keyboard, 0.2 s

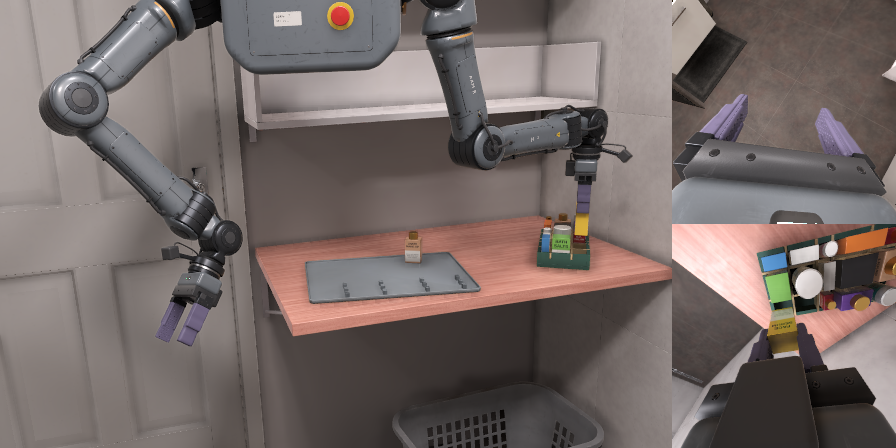R 604 376 1503, -1 100 0, 35 0 94, 36. L -322 483 1062, -37 74 -56, -62 26 74, 94. Base. Camera 536, -1 25 97, 100 4 0

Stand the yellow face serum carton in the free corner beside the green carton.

R> f3 x1
